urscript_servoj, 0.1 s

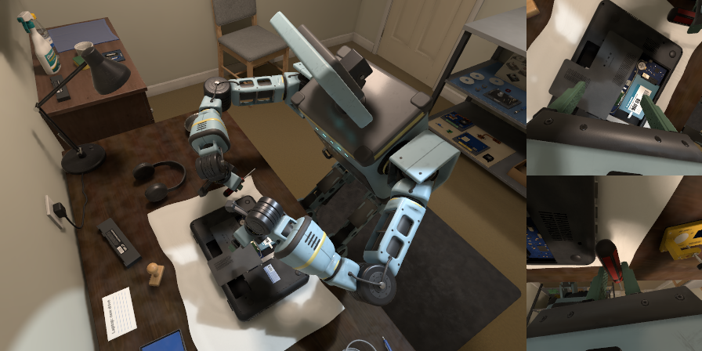R joints 127 25 -99 90 -67 103 45, 459 -139 74, -45 -16 -88, 34 -94 0, 26. L joints 102 29 -57 100 -101 93 -11, 545 81 113, 9 -36 -93, -96 -26 1, 98. Torso joints 300. Base. Camera 756 495 923, -36 -55 -75, -85 53 2
servoj([2.2187, 0.4380, -1.7351, 1.5708, -1.1637, 1.7903, 0.7874]) # right
rq_move(196) # right
servoj([1.7797, 0.5080, -0.9862, 1.7514, -1.7642, 1.6292, -0.1972]) # left
rq_move(27) # left
set_torso([0.300])
set_base([0.000, 0.000, 0.0000])

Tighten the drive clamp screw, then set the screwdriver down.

servoj([2.1575, 0.4416, -1.7751, 1.5561, -1.2056, 1.7566, 0.7591]) # right
rq_move(219) # right
servoj([1.8169, 0.4324, -1.0093, 1.6302, -1.7327, 1.6461, -0.3706]) # left
rq_move(0) # left
